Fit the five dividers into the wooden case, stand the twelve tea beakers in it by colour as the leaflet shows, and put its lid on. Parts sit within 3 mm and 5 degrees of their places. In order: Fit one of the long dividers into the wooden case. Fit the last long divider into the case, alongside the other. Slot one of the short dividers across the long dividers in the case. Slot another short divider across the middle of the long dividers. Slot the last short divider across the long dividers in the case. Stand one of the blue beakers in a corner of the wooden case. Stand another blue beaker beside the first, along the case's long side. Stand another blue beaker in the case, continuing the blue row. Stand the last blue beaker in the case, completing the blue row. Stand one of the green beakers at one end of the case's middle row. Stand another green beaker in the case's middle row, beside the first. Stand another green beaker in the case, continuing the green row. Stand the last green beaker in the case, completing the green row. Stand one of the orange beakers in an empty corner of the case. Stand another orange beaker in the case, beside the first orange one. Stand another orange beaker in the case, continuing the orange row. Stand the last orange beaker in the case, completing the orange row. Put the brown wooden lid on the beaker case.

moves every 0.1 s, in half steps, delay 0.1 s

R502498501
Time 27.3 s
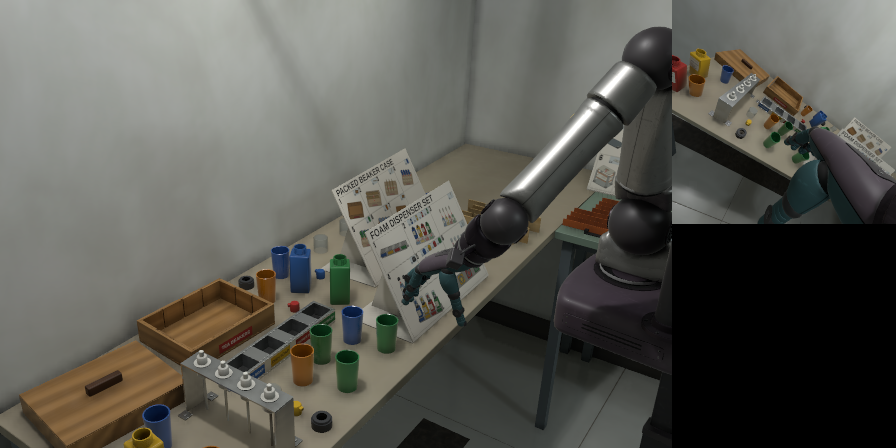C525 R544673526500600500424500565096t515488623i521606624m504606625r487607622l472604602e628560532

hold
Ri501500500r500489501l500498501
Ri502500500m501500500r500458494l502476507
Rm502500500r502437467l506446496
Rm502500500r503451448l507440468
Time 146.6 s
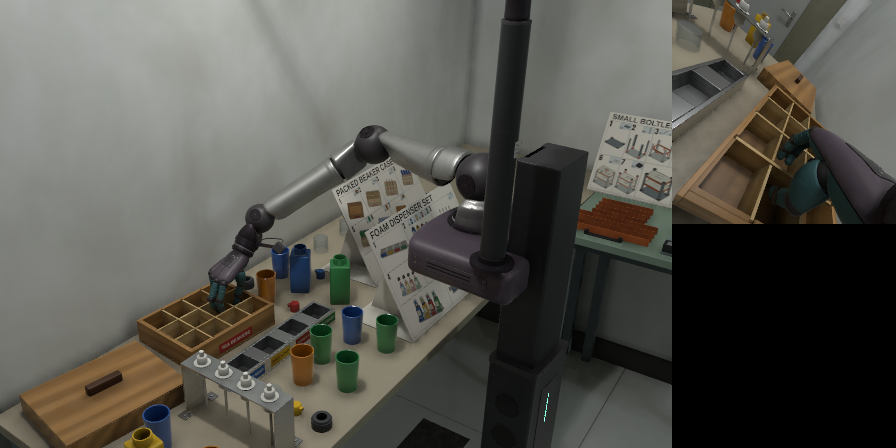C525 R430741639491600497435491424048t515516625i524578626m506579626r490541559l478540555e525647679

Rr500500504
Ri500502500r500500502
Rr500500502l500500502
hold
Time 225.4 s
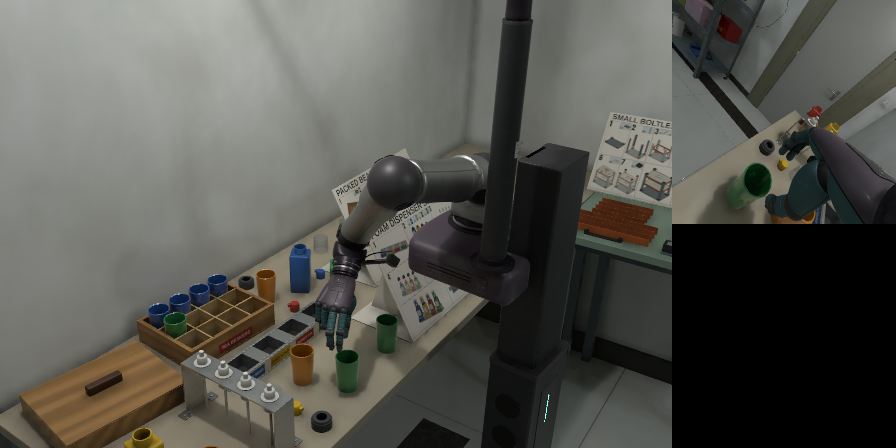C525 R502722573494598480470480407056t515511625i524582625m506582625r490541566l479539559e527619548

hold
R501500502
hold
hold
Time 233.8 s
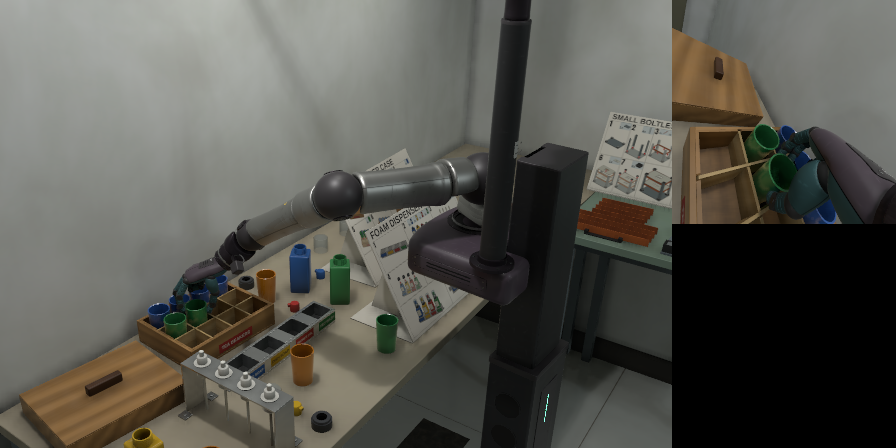C525 R413732622483598498402483492046t516515625i524576625m506575625r490543556l478541551e502638576

R502504499
hold
hold
Rt500508499i499496500m500496499
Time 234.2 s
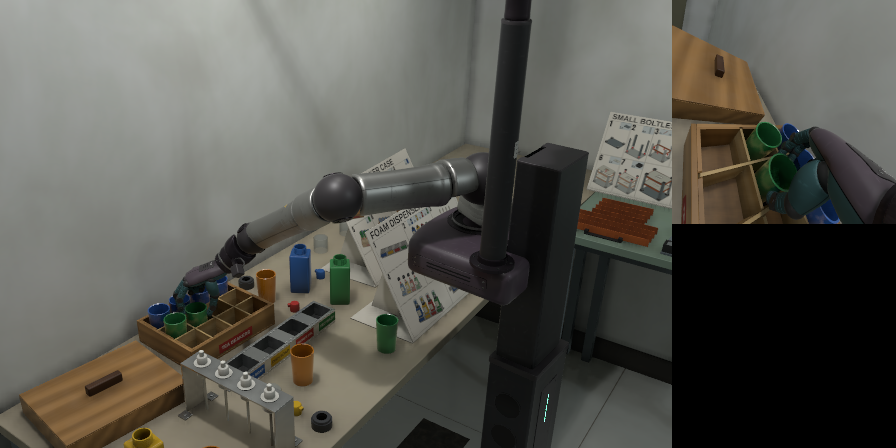C525 R413734622482598498402482492046t515515625i524576625m506575625r490543556l478541551e501639577

Rt500499500i500499500m500499500
Rt500498500i500502500m500502500
Rt500496500i500504500m500504500
Rt500496500i500505500m500505500
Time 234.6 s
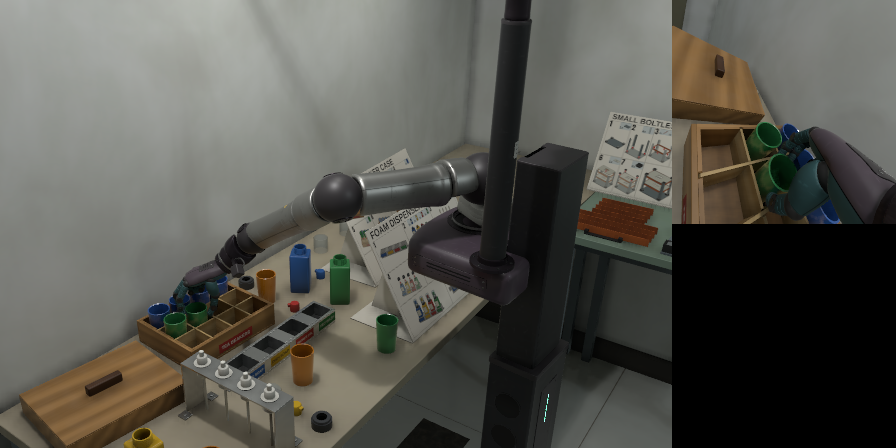C525 R413734622482598498402482492050t515512625i524578625m506577625r490543556l478541551e501639577

Rt500497500m500504500
Rt500500499r500498503l500499501
Rt500501500r500498506l501498505
Rr500499505l501499504
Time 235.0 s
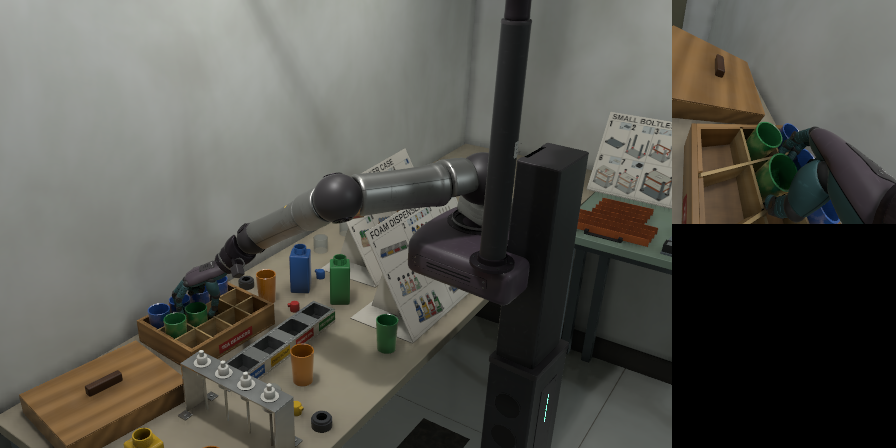C525 R413734622482598498402482492057t515510624i524582625m506582625r490541558l478541552e501639576

Rt500501500m501501500l501499506
R502490501r500500502
R502478501i499500500r500500502l500499504
R504464499r500500502l500500502
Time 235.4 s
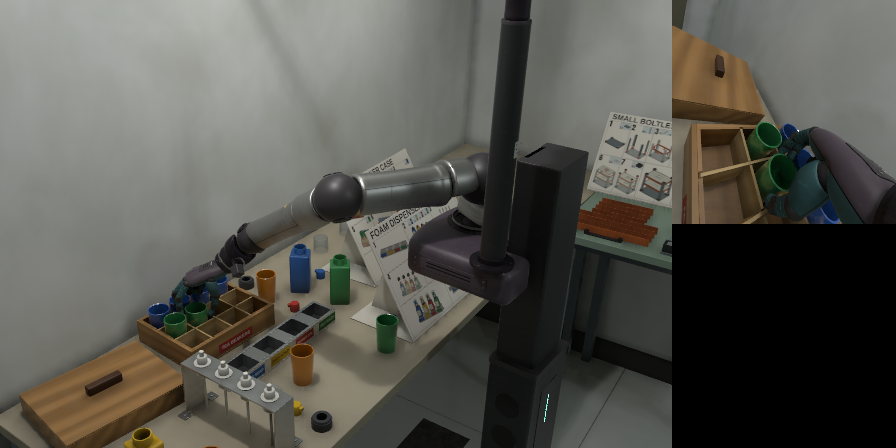C525 R413733622482598498402482492056t515511624i524582625m507582625r490541563l479539558e501639576

R509458496500498500500r500500502e508476488
R521458492500496500500r500500502
R534464483501494498500
R555468470501488498500
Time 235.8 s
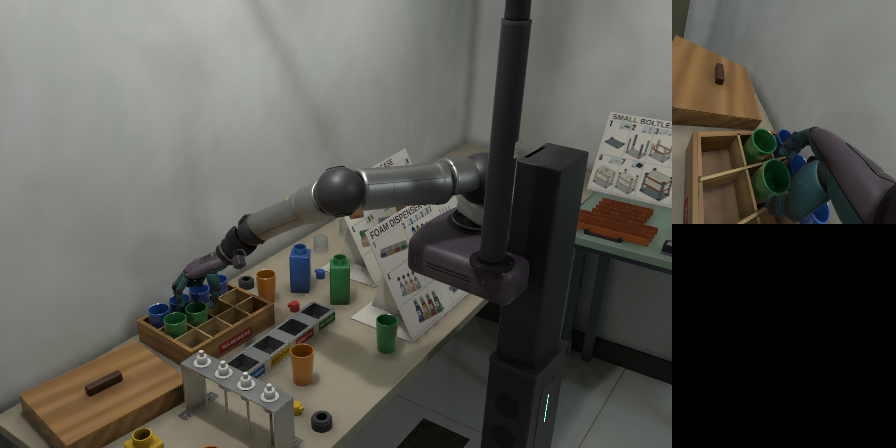C525 R415727621482598498402482491056t515511624i523582625m507582625r490541565l478539560e502635575

R580472453502480494500e529462456
R594478448502476494500e535464450
R594486448502478494500e535472452
R571494462499484496500e527480464
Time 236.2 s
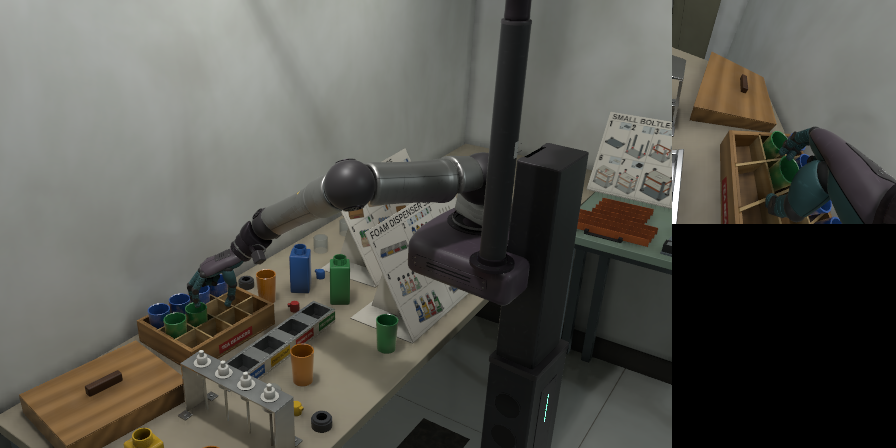C525 R427723613485599497403485480056t515511624i523582625m507582625r490541565l478539560e507629568

R542498479
hold
R507498498501498498500
hold
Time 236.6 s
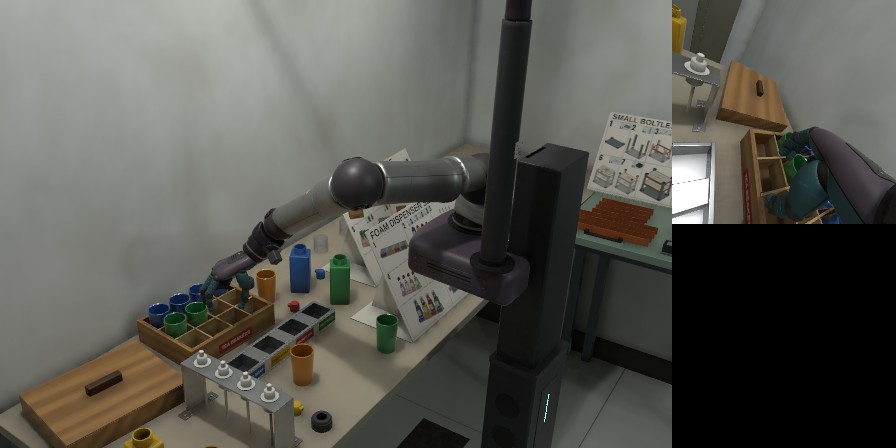C525 R434722610487599496404486475056t515511624i523582625m507582625r490541565l478539560e510626564

hold
B500499500
B500492500
B501480500
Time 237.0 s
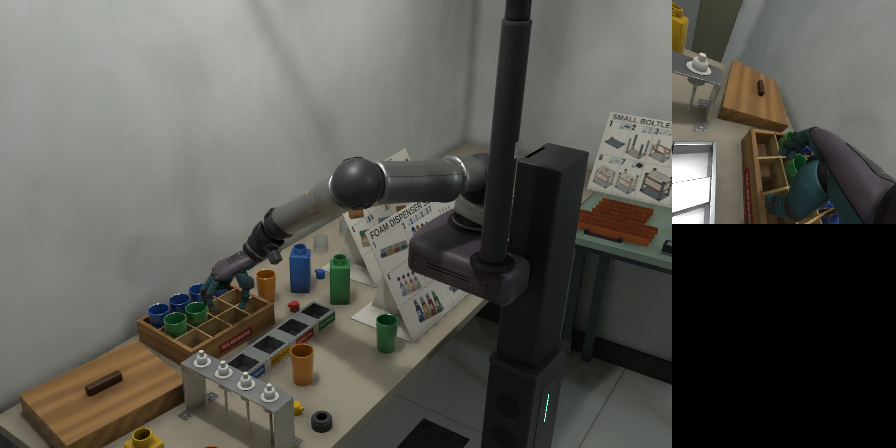C525 R435722610487599497404487475056t515511624i523582625m507582625r490541565l478539560e511626564

B502465500
B503452500
B503442500
B504438500
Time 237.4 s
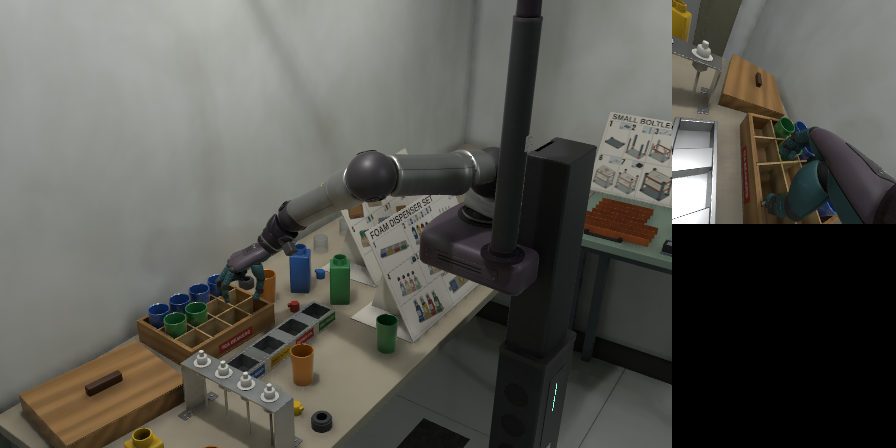C525 R444722622487599497404487475056t515511624i523582625m507582625r490541565l478539560e518626574

B504438500
B503443500
B503451500
B502462500
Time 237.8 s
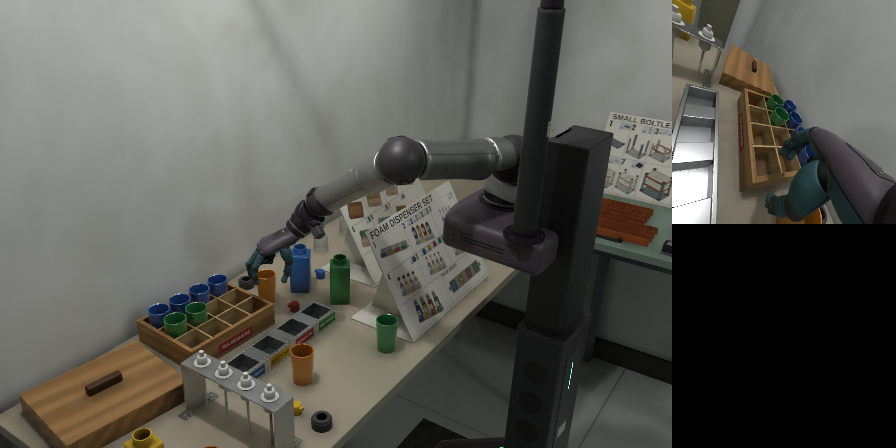C525 R460722642487599496404487475056t515511624i523582625m507582625r490541565l478539560e534626594

B501476500
hold
hold
hold
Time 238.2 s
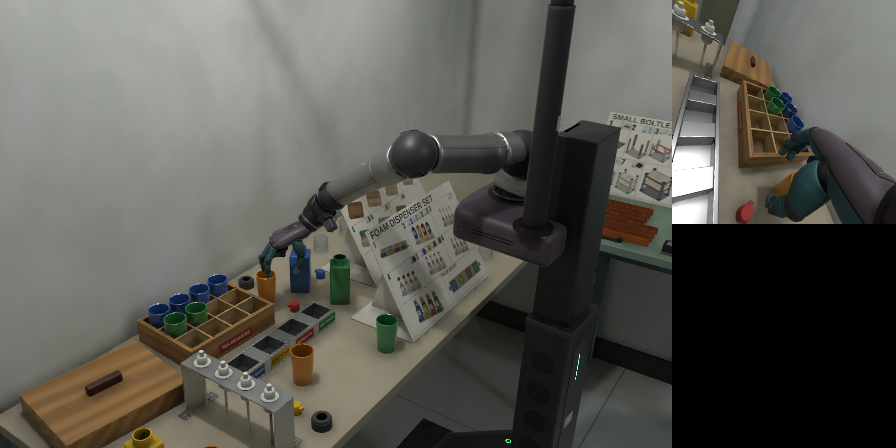C525 R465722649487599496404487475056t515511624i523582625m507582625r490541565l478539560e541626603

hold
hold
hold
hold
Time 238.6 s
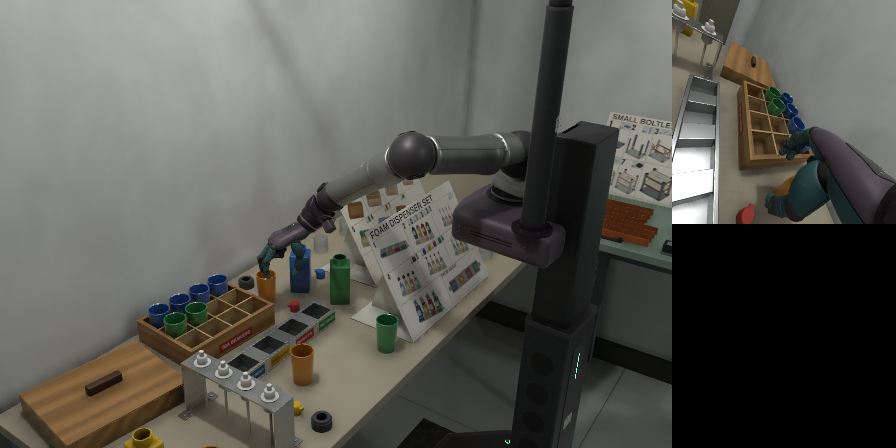C525 R465722648487599497404487475056t515511624i523582625m507582625r490541565l478539560e541626602

hold
R504490499t500496500i500504500m500504500
R509480498
R517468492500508500500
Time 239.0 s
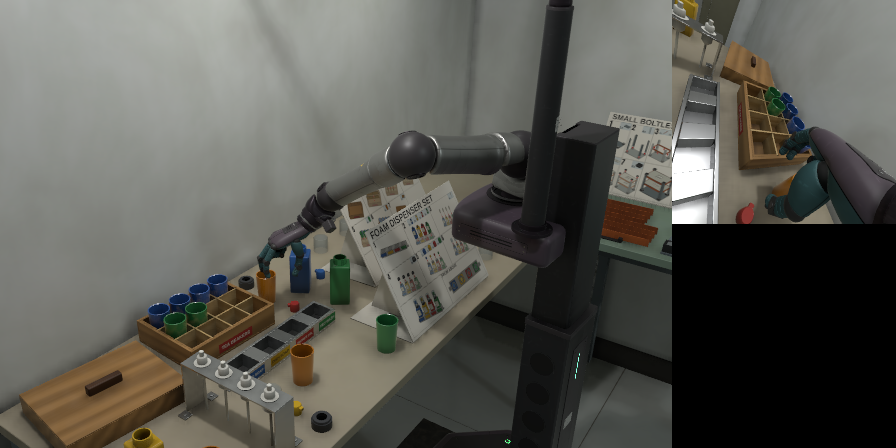C525 R465722648487599497404487475060t515509624i523584625m507585625r490541565l478539560e541626602

R527462485499518498500
R534462477499532496500
R541468472498538491500e554448459
R554472464499528483500e556440466
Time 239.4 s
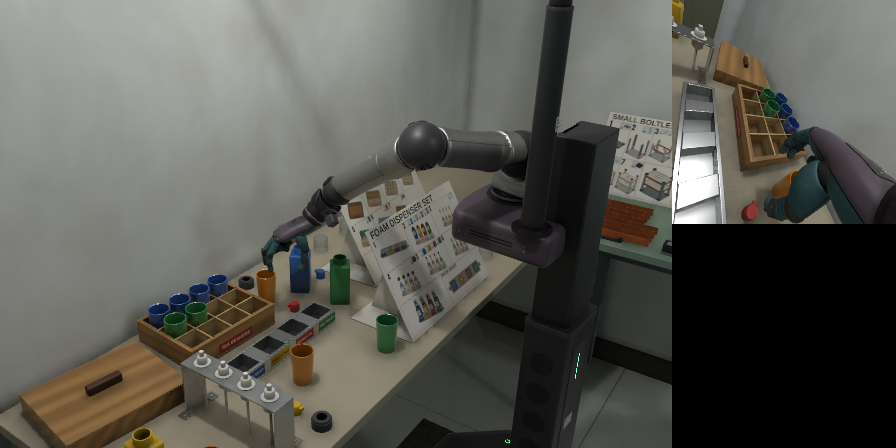C525 R469716646489599497402488486063t515508624i523586625m507586625r490541565l478539560e545619599

R564474458498510477500
R562478460499488475500
R554486466499472475500
R544492471500460477500
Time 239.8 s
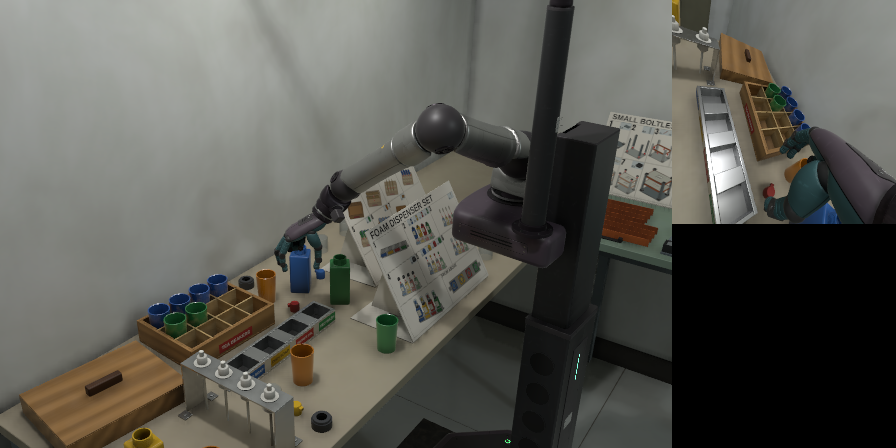C525 R479712639501600497400500491064t515508624i523586625m507586625r490541565l478539560e553609595

R539494474500456479500e496486513
R536494475501452484500e495494509
R533496478502452486500
R533496480501452488500
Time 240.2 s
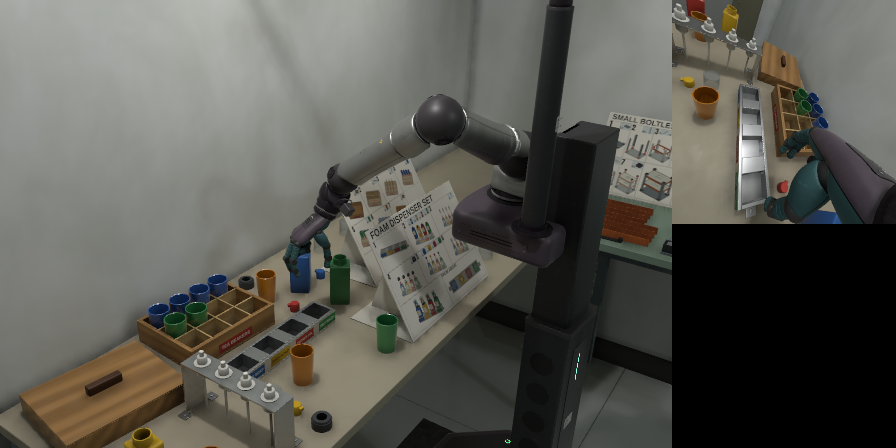C525 R485712635512599499407512466064t515508624i523586625m507586625r490541565l478539560e554605598

R531496480501452488500
R531496480501452490500
R531498480503452490500
R531498480502452492500
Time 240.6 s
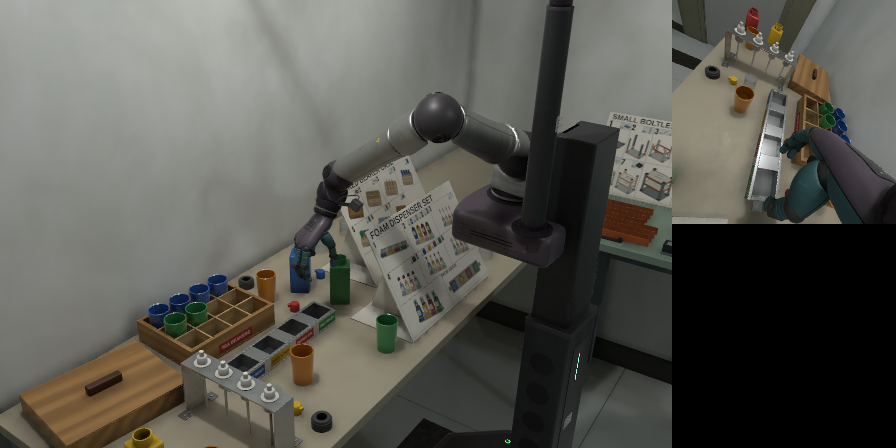C525 R490711631518598505421518441064t515508624i523586625m507586625r490541565l478539560e553604599

R531498480502450494500e499506498
R531498480499450496500
R531500480499450498500
R531500480499452498500
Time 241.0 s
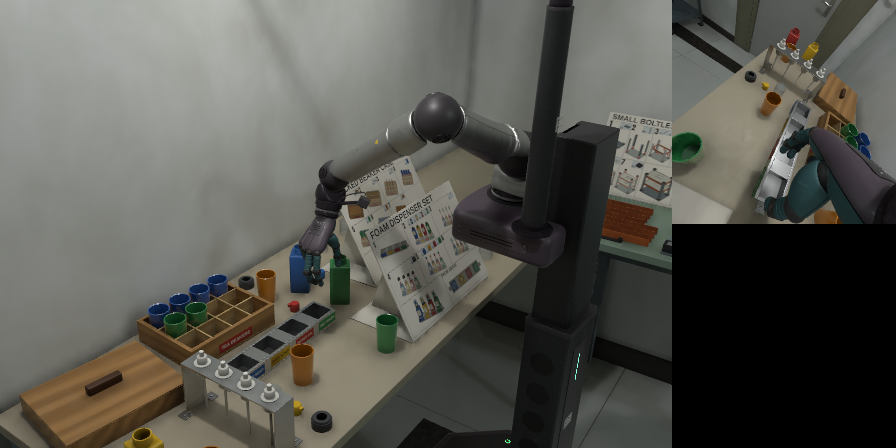C525 R495711628519597512442521421064t515508624i523586625m507586625r490541565l478539560e553605599

R532500482497452497500
R533498480497450497500
R532498482494450498500
R533498480494452500500
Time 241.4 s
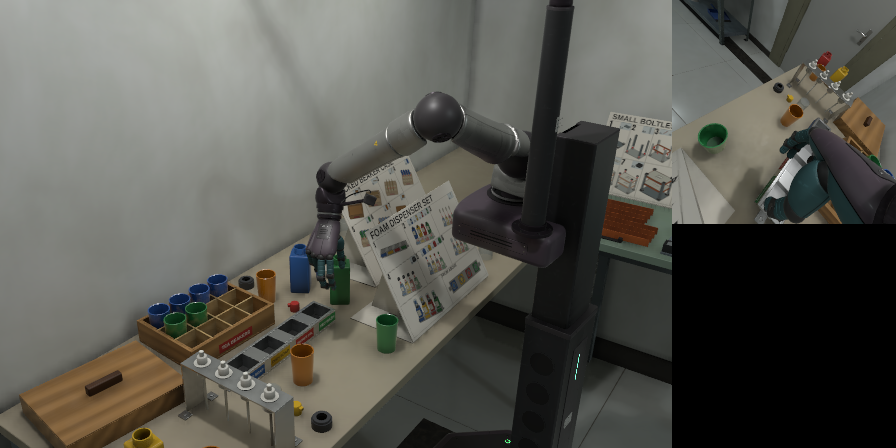C525 R500711625516597515467520408064t515508624i523586625m507586625r490541565l478539560e553604599

R533500480492452500500
R535500481490452497500e499506498
R535500481490452497500
R535502481489452495500
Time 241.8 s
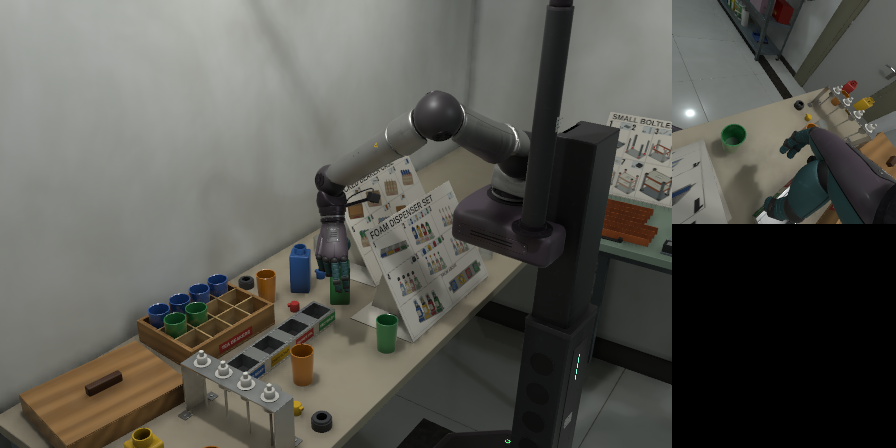C525 R505711622513598515494516401064t515508624i523586625m507586625r490541565l478539560e553604600

R537502480489452495500
R538504478489452495500
R540504478487452494500
R542506477488452492500
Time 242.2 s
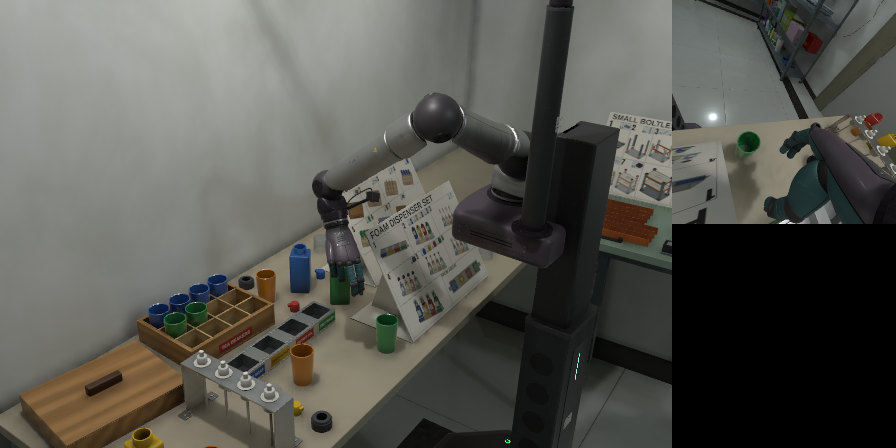C525 R511712618511599512523510403064t515508624i523586625m507586625r490541565l478539560e552605599

R545508476488454492500
R548512470492454491500
R554516466494454492500
R557526462496456493500e521520464
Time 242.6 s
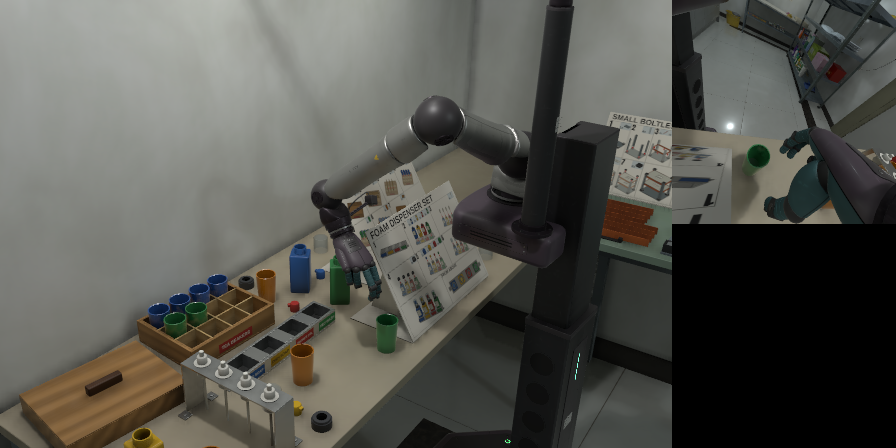C525 R518714613513599509548502413064t515508624i523586625m507586625r490541565l478539560e553606598

R554532466497462495500
R543534473499472498500
R530532484500484500500
R517526492500492500500
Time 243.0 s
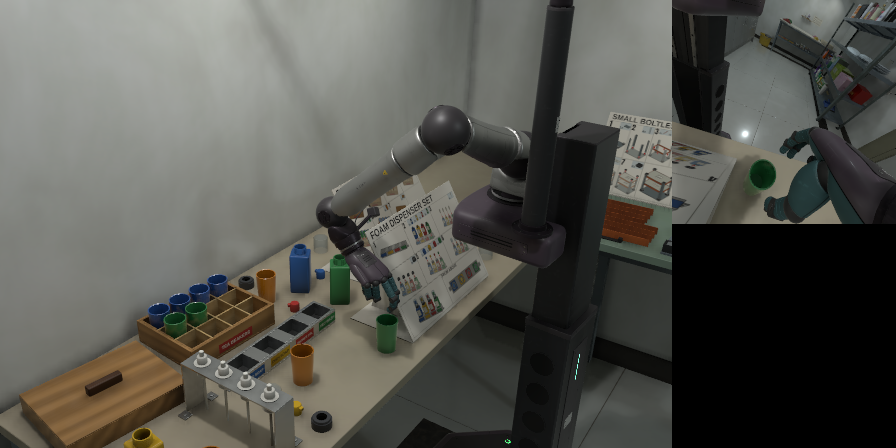C525 R526719608513599511566500425064t515508624i523586625m507586625r490541565l478539560e556609593

R509520496
hold
R502504501
hold
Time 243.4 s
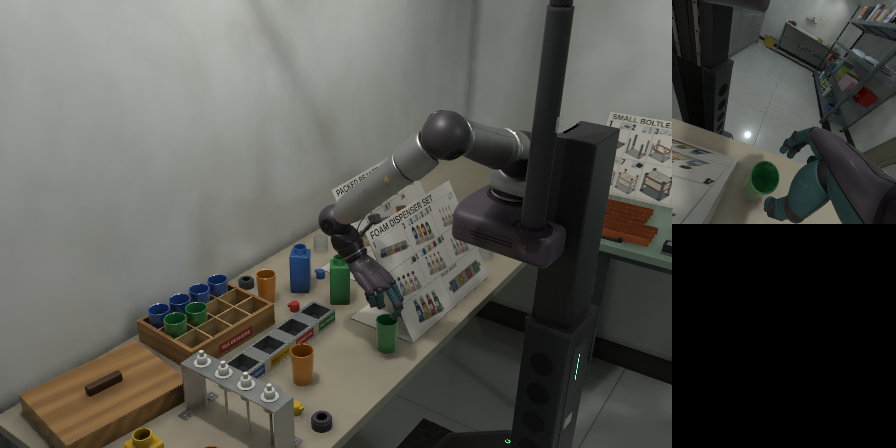C525 R528722607513598511568500426064t515508624i523586625m507586625r490541565l478539560e556611591

hold
hold
hold
R500500500
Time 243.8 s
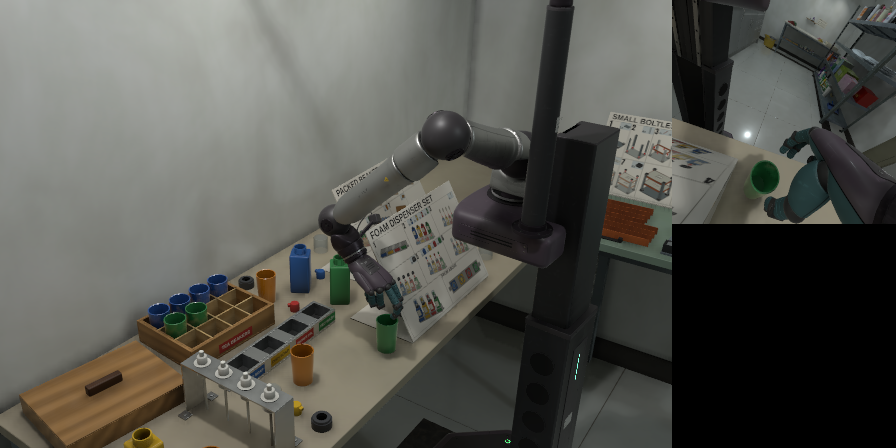C525 R528722607513599511567499426064t515508624i523586625m507586625r490541565l478539560e556611592

hold
hold
hold
R507506506500508500500
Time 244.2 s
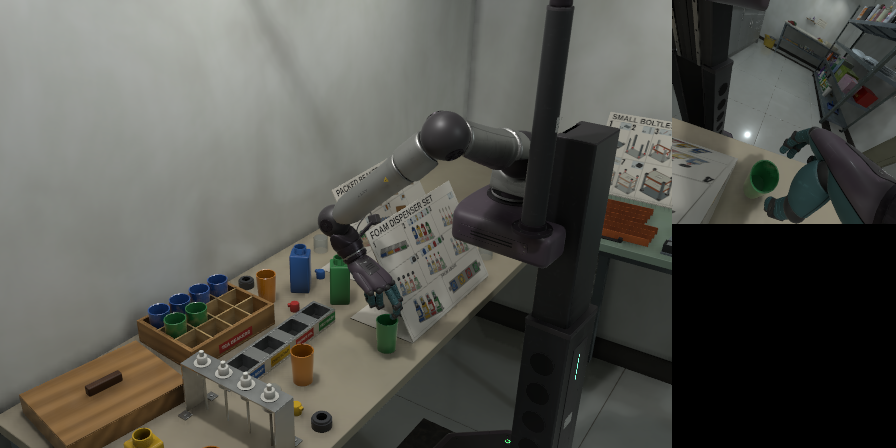C525 R527723607513599511567499426064t515508624i523586625m507586625r490541565l478539560e556612592

R512514510502516501500
R517530513502522501500
R517542513500522500500
R512548510500516500500
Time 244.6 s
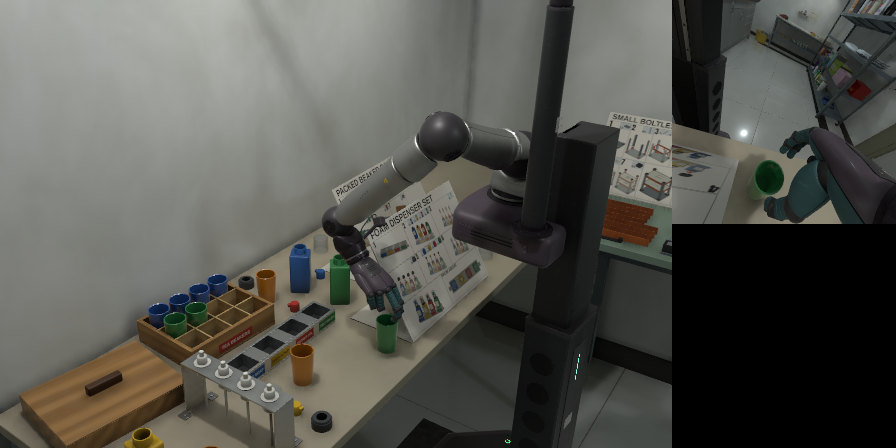C525 R529726608514598511561500421064t515508624i523586625m507586625r490541565l478539560e555612592

R507546504
R504536501
R504524501
R502512501
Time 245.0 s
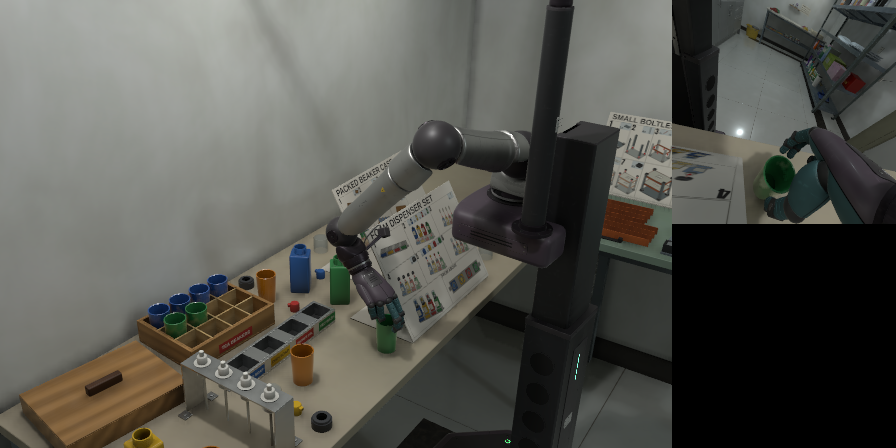C525 R530733609515598510556500417064t515508624i523586625m507586625r490541565l478539560e552617593

hold
hold
hold
Rt500506500i500495500m500495500
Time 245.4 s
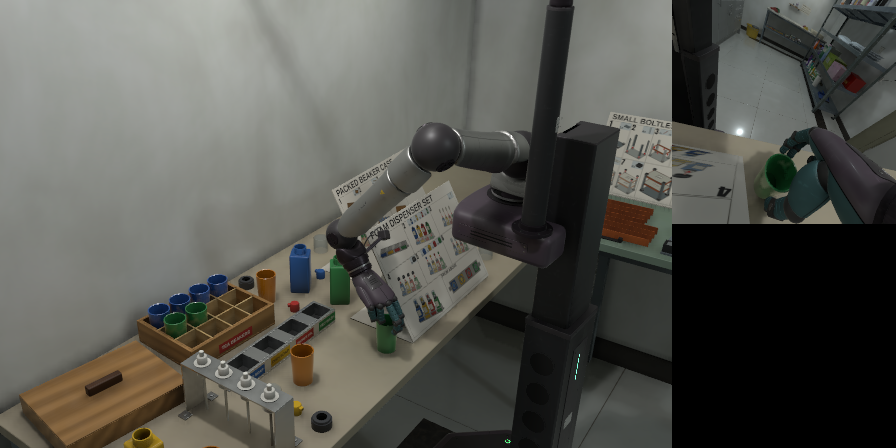C525 R530734609515598510557500418064t515508624i523586625m507586625r490541565l478539560e551618593

hold
Rt500506500i500495500m500495500
Rt500505500i500495500m500495500
Ri500495500m500495500
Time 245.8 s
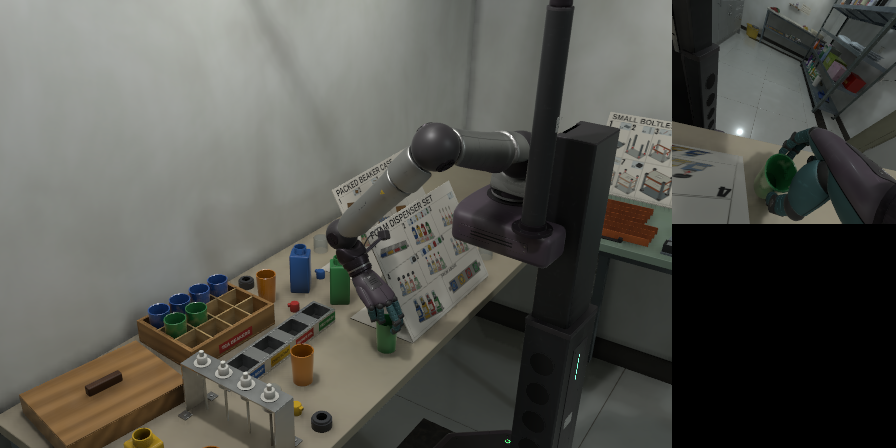C525 R530734609515598510557500418052t515514624i523580625m507581625r490541565l478539560e551618593

Rt500504500i500495500m500495500
Rt499500500i500499500m500499500
Rt500506499i500498499m500498499l501500499
Rt501513498i500495499m500495498r500500497l501500497
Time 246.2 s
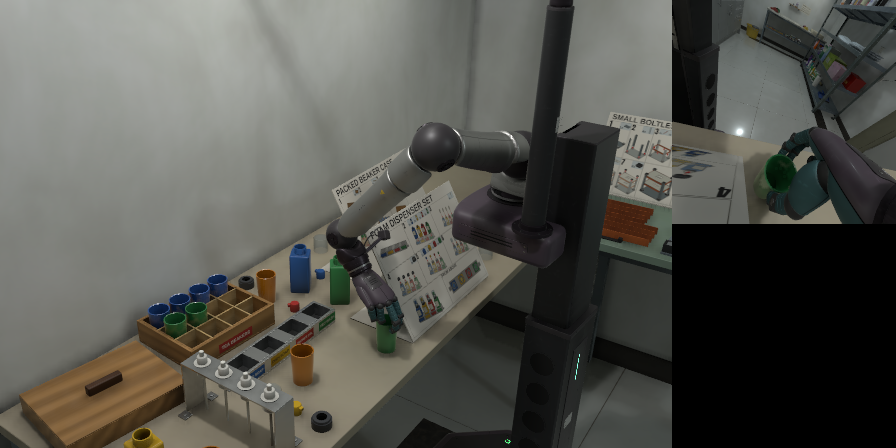C525 R530734609515598510557500418049t515514624i524578626m507578625r490541565l478539560e551618593

Rt501517497i499493499m499493498
Rt501515498r500500497l501500497
Rt501516498i499491499m500492499r500500497l501500497
hold
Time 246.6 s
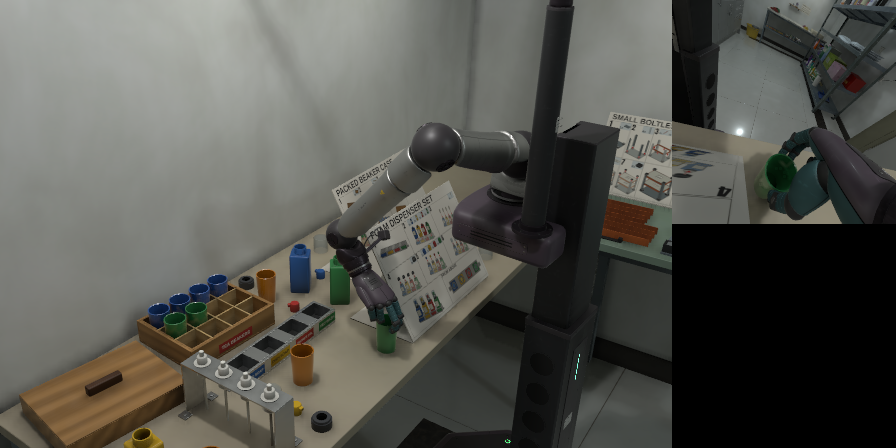C525 R530734609515598510557500418046t515517624i523578625m506577625r490541562l479539556e551618593

Rr500500497l500500498
Rr500501497l500500498
hold
R502496501r500501498l500501498
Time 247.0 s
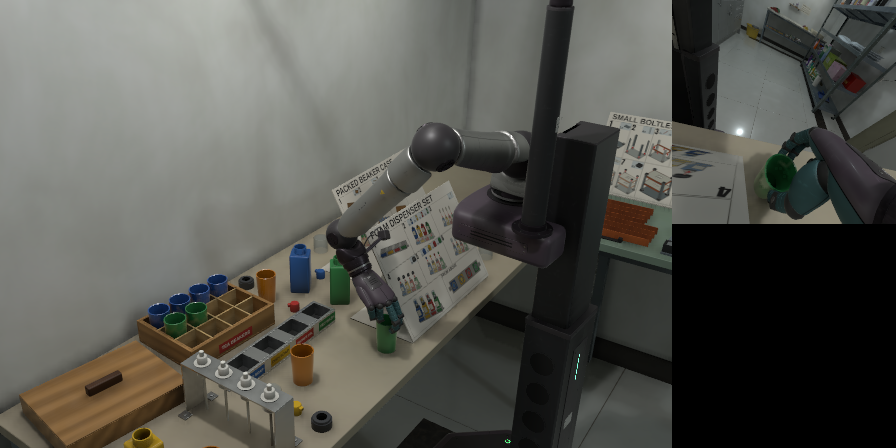C525 R530734609515598510557500418046t515516624i524577625m506577625r490541558l479539553e551618593

R504480501
R501460502e513476498
R497440503500502500500r500501499l500501499e520464497
R488430505500504500500
